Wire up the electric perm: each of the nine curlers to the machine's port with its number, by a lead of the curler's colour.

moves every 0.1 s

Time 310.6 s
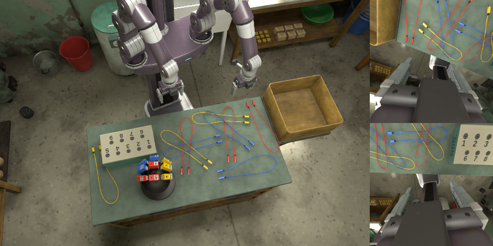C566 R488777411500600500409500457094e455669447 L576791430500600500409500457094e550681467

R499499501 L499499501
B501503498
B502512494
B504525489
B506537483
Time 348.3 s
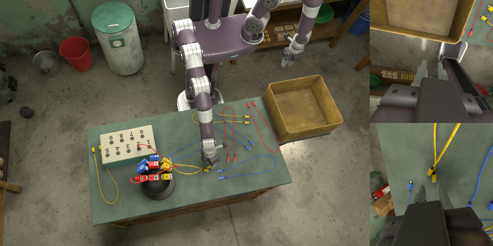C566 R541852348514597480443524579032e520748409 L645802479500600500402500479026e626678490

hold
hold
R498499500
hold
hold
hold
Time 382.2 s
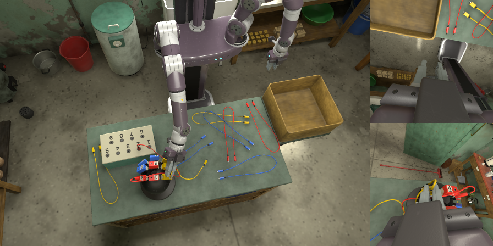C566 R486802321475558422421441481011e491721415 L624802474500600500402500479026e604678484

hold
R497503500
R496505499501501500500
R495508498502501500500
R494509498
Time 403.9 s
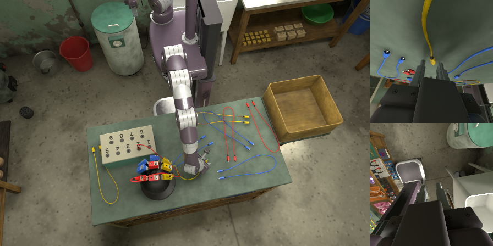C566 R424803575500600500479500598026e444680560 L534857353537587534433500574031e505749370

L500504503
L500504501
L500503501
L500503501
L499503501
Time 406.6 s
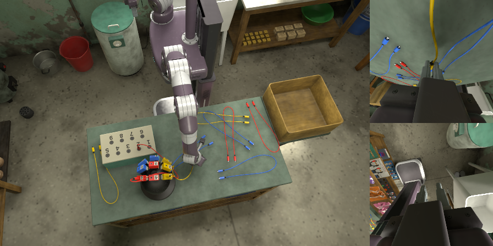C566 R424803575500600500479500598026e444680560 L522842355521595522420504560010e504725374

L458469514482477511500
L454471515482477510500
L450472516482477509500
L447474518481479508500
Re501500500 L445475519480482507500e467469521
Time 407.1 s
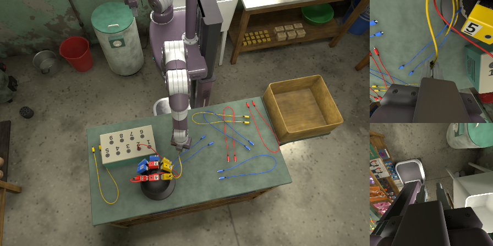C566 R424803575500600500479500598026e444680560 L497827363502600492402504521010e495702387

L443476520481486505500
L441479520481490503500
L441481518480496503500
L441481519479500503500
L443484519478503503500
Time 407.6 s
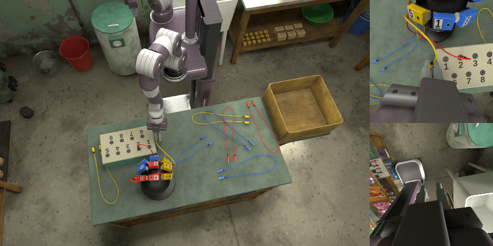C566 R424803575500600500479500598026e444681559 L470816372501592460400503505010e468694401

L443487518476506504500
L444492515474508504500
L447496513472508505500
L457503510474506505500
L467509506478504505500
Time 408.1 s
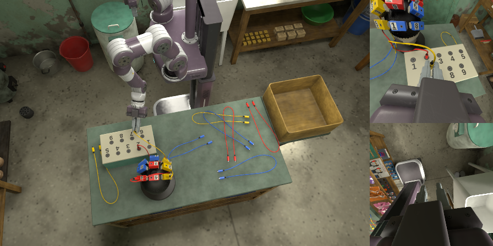C566 R424803575500600500479500598026e444680559 L439812380488560421401501515010e438709423

L479516501487502503500
L490519498
L497513498499500501500
hold
hold
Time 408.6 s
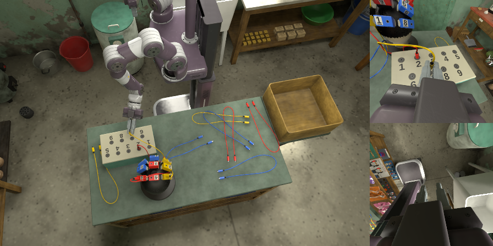C566 R424803575500600500479500598026e444681559 L433819380485550414401500517010e431722427

hold
hold
hold
hold
hold
L501501499
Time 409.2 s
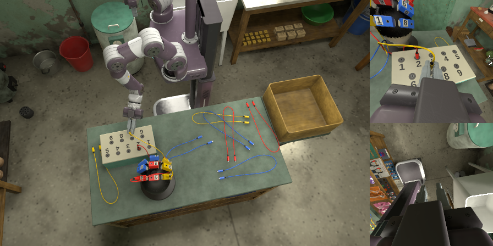C566 R424803575500600500479500598026e444681559 L433819380485550414401500517010e431722427

L501503499
L500504499
L500505499
L500505499
L500505499501500500500
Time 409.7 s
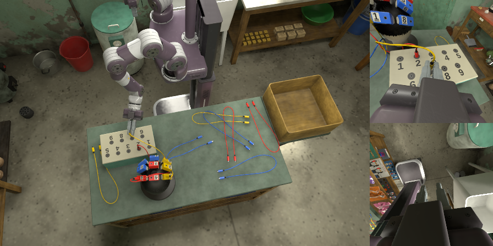C566 R424803575500600500479500598026e444681559 L432822380486550414401500517010e430725426

L500505499
L500505499
L500505500
L501505500
L501505500
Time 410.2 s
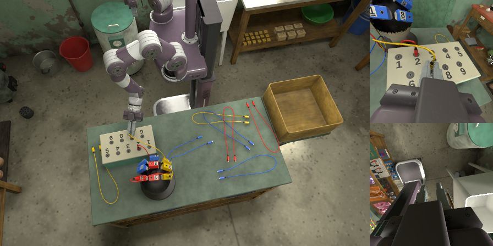C566 R424803575500600500479500598026e444681559 L432825379486550415401500517010e429728425

L501505500
L501505500
L501504500
L501503500
L500502500
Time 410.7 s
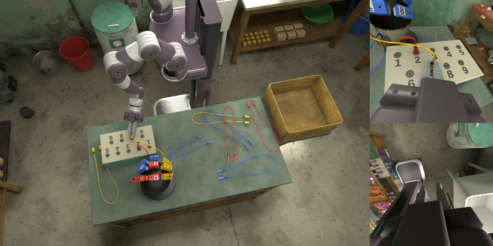C566 R424803575500600500479500598026e444681559 L432828379486550415401500517010e429730425

L500502500
L501503500
L501503500
L501504500
L501505500
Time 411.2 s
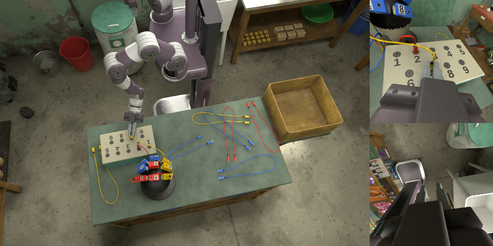C566 R424803575500600500479500598026e444681559 L432829379486549414401500516010e429732425

L501505500
L501505500
L501506500
L501508500
L501508500
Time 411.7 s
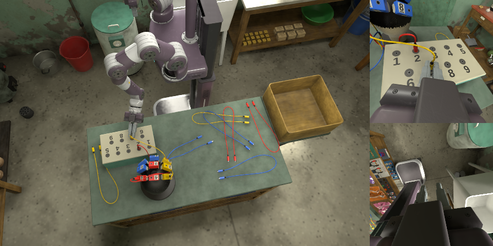C566 R424803575500600500479500598026e444681560 L432830379485549414401500516010e428734425

L501507500
L501508500
L500509500
L500500499501500500500
L500501499503501499500
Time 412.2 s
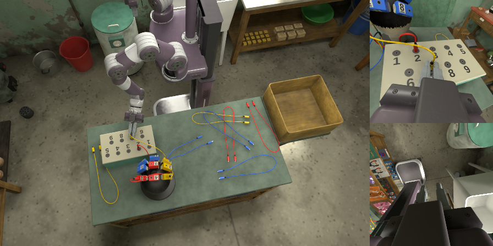C566 R424803575500600500479500598026e444681560 L432830379485548414401499516010e428735426

hold
hold
hold
hold
L501501500502500500516
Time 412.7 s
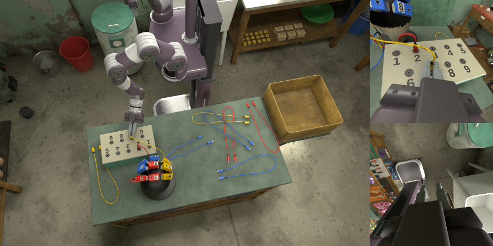C566 R424803575500600500479500598026e444681559 L432830379485549414401500517010e428734425

hold
L501500499
L502497500500501500500
L504492507500503500500
L507487513501504500500
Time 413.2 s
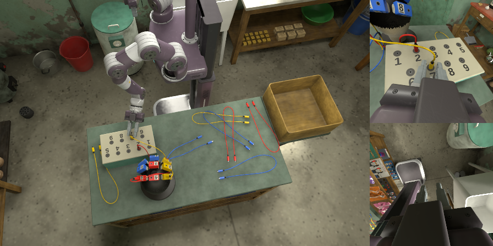C566 R424803575500600500479500598026e444681559 L433829380484550415402500519026e429732425

L512483515509503501500
L515482513518502502500
L521483510526500501500
L526484509530497500500
L530485508531495498500
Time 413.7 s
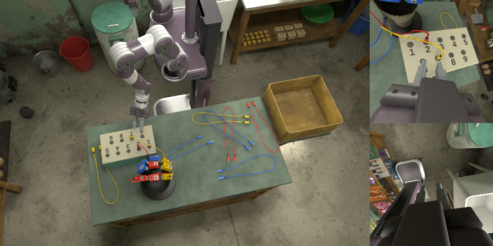C566 R424803575500600500479500598026e444681560 L443819388482579442402490517026e442708417

L533487507532495496500
L536490505531496494500
L539492503529497492500
L543495502529500490500
L547498500530503489500
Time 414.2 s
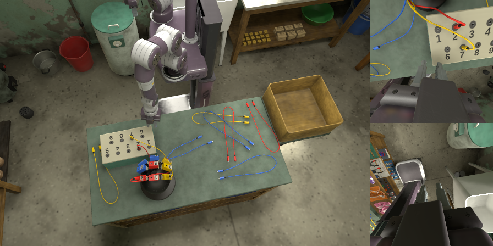C566 R424803575500600500479500598026e444681560 L463815390497600492400497509026e468689405

L551503499531505490500
L553508499531505493518
L557513498530506497500
L559517497529508501500
L556521498525515501500
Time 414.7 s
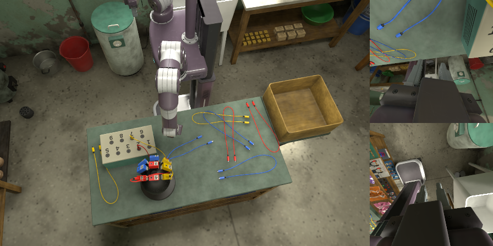C566 R424803575500600500479500598026e444681560 L492822389504589545402494521044e488701385

L551524499521522500500
L543525499516527498500
L536525500511530495500
L531525500507531493500
L527525500503532492500
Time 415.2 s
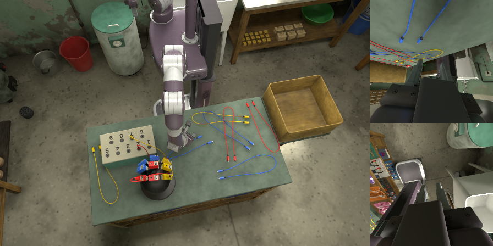C566 R424803575500600500479500598026e444681559 L513835389536575555424489564044e493723374

L524526501500532491500
L521527501498530492500
L518526501497525494500
L515525502497518495500
L511524502
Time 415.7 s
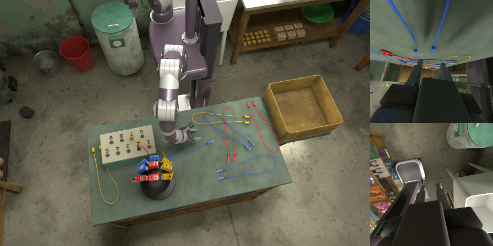C566 R424803575500600500479500598026e444681559 L523849390564570532458497590044e486738374

L508523503499501499500
L505514502499498500500
hold
hold
hold
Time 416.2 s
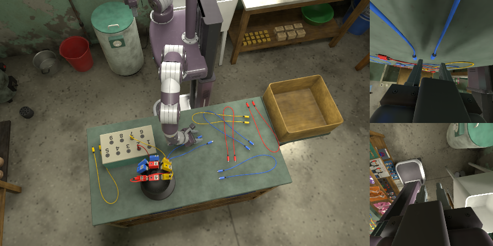C566 R424803575500600500479500598026e444681559 L525854391564570532456498590044e488744374

hold
L500500501500500500482
L501502501500501500500
L502503502499501500500
L502504503499501500500
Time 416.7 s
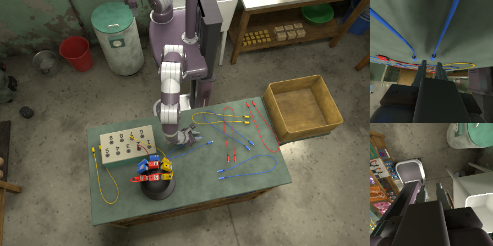C566 R424803575500600500479500598026e444681559 L525855391564570531457499590026e488745374

L502504504499502500500
L502504504499502500500
L502503503
L502504502499501500500
L501504501
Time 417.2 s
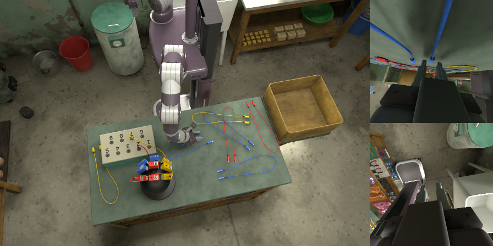C566 R424803575500600500479500598026e444681559 L526858393565571528460500591026e488747375

L500504500
L500504500
L500504500
L500504501
L500504501
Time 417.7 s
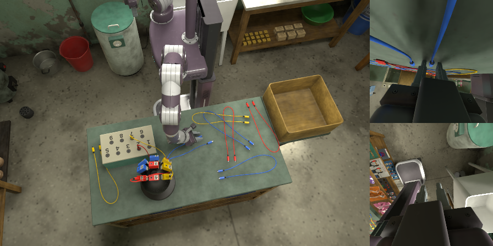C566 R424803575500600500479500598026e444681559 L526860392565571528460500591026e488750375

L500503500
L500499500
hold
hold
hold
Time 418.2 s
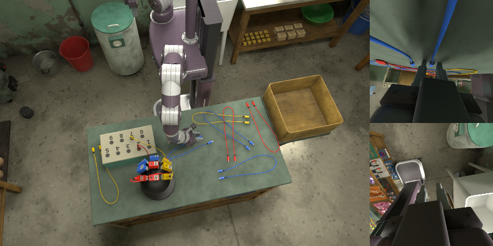C566 R424803575500600500479500598026e444681559 L526860392565571528460500591026e488750375

hold
hold
L500500501500500500474
hold
hold
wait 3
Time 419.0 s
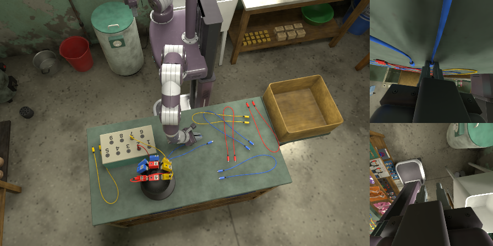C566 R424803575500600500479500598026e444681559 L526860392565571528460500591011e488750375

L497488499
L493475498499499500500
L486466496492496498500
L480463495484493495500
L474462493477490493500
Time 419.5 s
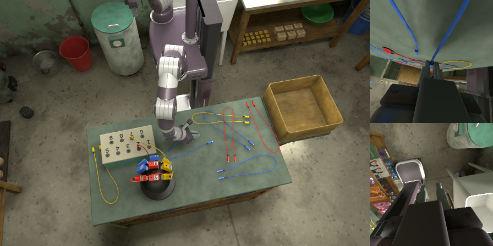C566 R424803575500600500479500598026e444681559 L520847390566572523455513589011e482736377

L470463492472488493500
L467467491471487495500
L465471491470487498500
L464473490469487500500
L464475490470486502500
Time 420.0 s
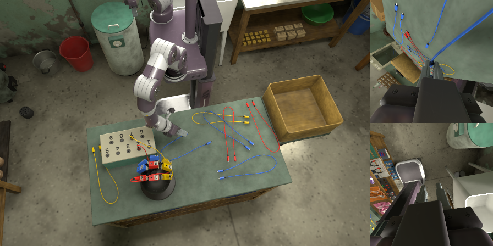C566 R424803575500600500479500598026e444681559 L502830385569573498441558556011e465719391

L464478490470486504500
L464479489470486506500
L464481489470487508500
L463483489471487510500
L464485489472487512500
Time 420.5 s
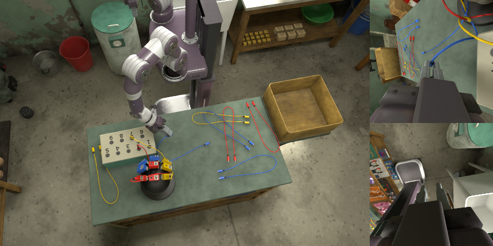C566 R424803575500600500479500598026e444681559 L485820380564573476427567508011e456710406

L465487489473487514500
L466489489474487516500
L468492489475487517500
L470496489476487519500
L472500489478488520500
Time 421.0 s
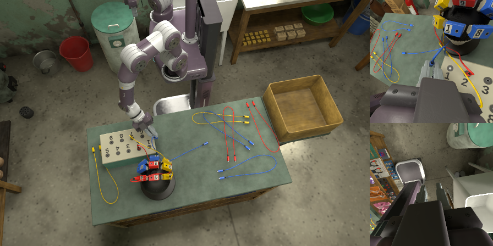C566 R424803575500600500479500598026e444681559 L464815373551572453416532457011e454708416

L477506490481489520500
L483512491484491517500
L490518492490495511500
L495521494
L499514497
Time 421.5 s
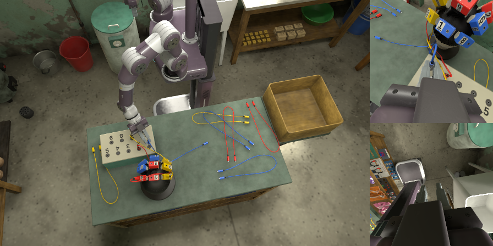C566 R424803575500600500479500598026e444681559 L456822369541571442419500442011e453717418

hold
L502500500500500501500
hold
hold
hold
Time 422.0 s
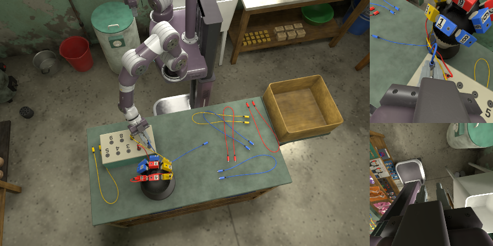C566 R424803575500600500479500598026e444681559 L456823368540571442419499442011e453718417

L500502500
L501504500
L501505501500500501500
L501505501
L501505501
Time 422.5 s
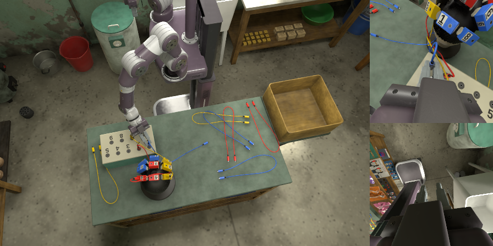C566 R424803575500600500479500598026e444681559 L456826369540571442419499442011e452720417

L501505500
L500505500
L500506500
L501505500
L501504500
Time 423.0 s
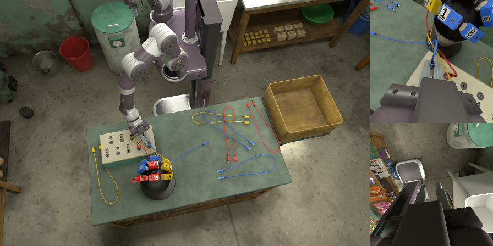C566 R424803575500600500479500598026e444681559 L456829369540571442419499442011e452722416

L500503500
L500502500
L501503500
L501504500
L501505501
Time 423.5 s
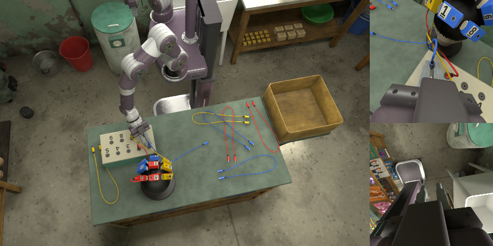C566 R424803575500600500479500598026e444681559 L456830369540571442419498442011e451724416

L501506500501500501500
L502507501
L502506501
L502507501
L502508501
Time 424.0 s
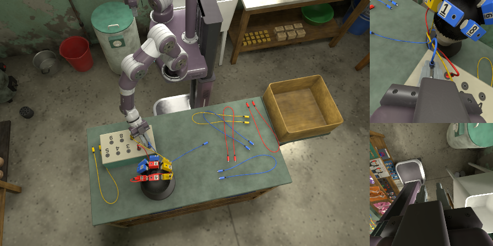C566 R424803575500600500479500598026e444681560 L456831368540570441418497442011e451725417

L502509501
L502510501
L502508501
L502509501
L501500500502500501500
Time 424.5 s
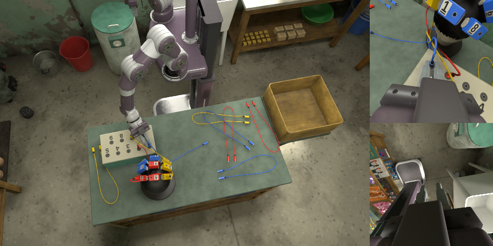C566 R424803575500600500479500598026e444681560 L456832368540570440418498442011e450726416

hold
hold
hold
hold
L501500500500500500500
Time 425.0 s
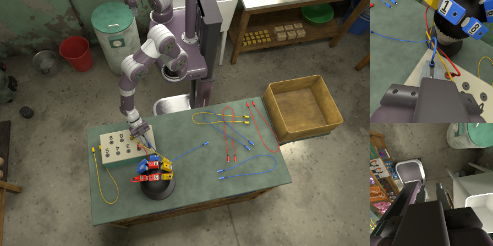C566 R424803575500600500479500598026e444681559 L456832368540571441418498442011e451725416

hold
hold
hold
hold
hold
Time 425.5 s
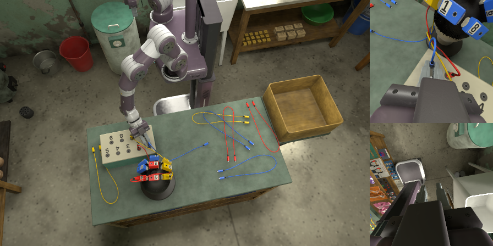C566 R424803575500600500479500598026e444681559 L456832368540571441418498442011e451725416

hold
hold
hold
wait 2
L502500500501500501515
hold
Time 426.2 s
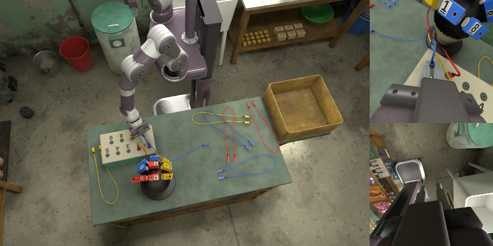C566 R424803575500600500479500598026e444681559 L456832368539571442418498442020e451725416

L502499499
L501497500
L499491506
L499484511502501499500
L506482513508507498500
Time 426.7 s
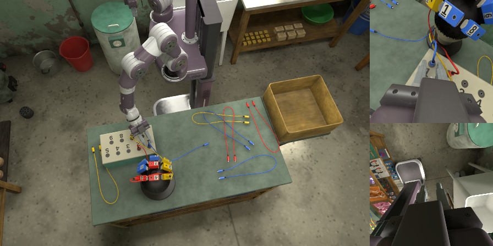C566 R424803575500600500479500598026e444681559 L456828371539572443418499443026e452721418

L514484513515513496500
L525490510520517495500
L533494508523520494500
L538499506524521494500
L541502504524521494500
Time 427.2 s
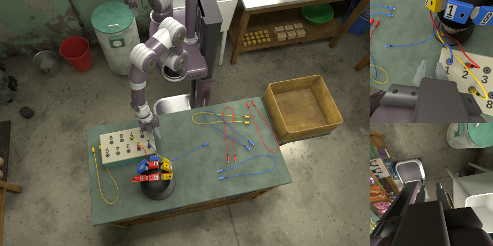C566 R424803575500600500479500598026e444681559 L469823376530587460405521476026e464707414

L543505503524520494500
L543507502524520494500
L542508501522519494500
L542509501521518494518
L540510500520517494500
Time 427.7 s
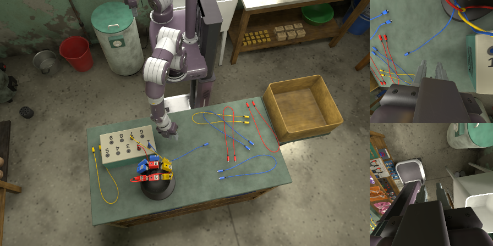C566 R424803575500600500479500598026e444681560 L492827377529595489408530524031e478704395

L538511500519517494500
L537512500518516494500
L536513501518516494500
L535514501518516494500
L536516501519516494500
